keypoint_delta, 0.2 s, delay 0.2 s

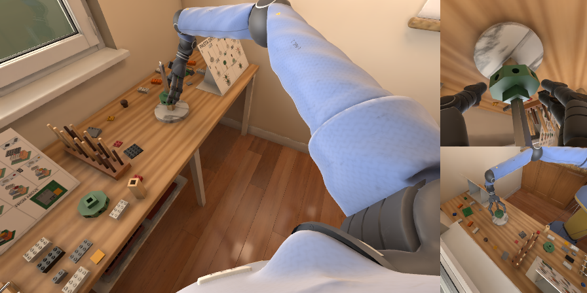R -260 577 836, -44 82 -36, 42 -17 -89, 107, tips 0 -65 176, 15 64 178, -15 63 178. Base. Camera 687, 0 76 65, 100 0 0

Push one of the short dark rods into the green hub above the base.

R510491509501502504504499496t500500500i500500500m500500500 B500500500
